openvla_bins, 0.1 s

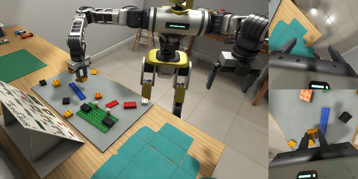R -280 -63 929, -3 75 67, -60 52 -61, 30. L 321 -9 595, -3 75 66, 99 11 -7, 110. Base. Camera 661, 3 -75 -66

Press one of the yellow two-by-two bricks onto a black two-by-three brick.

134 142 113 127 126 128 0 128 128 128 128 128 128 255 128 128 128
